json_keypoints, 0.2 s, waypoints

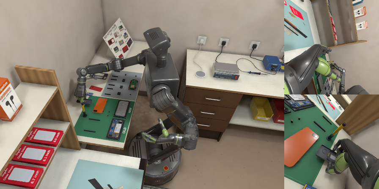R 558 -100 41, 2 0 -100, 19 98 1, 26, tips 17 19 107, 16 75 108, 6 44 63, -10 42 56, -22 41 52. L 119 348 266, 57 -77 28, -81 -49 32, 96, tips 15 12 123, 21 -106 124, 4 -106 125, -13 -107 122, -28 -104 102. Base. Camera 264 1032 1193, -9 -71 -70, -99 11 2
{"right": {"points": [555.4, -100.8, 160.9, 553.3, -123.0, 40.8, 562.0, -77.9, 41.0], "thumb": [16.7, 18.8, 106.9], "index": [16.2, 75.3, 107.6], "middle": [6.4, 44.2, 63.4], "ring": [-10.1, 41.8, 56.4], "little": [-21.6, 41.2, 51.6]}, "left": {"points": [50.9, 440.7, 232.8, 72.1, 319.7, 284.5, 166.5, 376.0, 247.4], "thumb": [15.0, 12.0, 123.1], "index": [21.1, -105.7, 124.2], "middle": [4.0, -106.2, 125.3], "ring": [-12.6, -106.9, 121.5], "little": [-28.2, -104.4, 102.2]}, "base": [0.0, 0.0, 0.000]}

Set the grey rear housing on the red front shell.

{"right": {"points": [527.5, -135.6, 171.3, 546.2, -149.4, 52.6, 555.4, -120.4, 54.6], "thumb": [16.2, 26.0, 104.9], "index": [17.2, 66.4, 104.7], "middle": [6.4, 44.4, 63.0], "ring": [-10.5, 42.1, 55.8], "little": [-21.0, 40.5, 52.3]}, "left": {"points": [50.2, 439.6, 233.2, 71.3, 318.6, 284.9, 165.8, 374.9, 248.0], "thumb": [15.0, 11.9, 123.1], "index": [21.1, -105.6, 124.2]}}
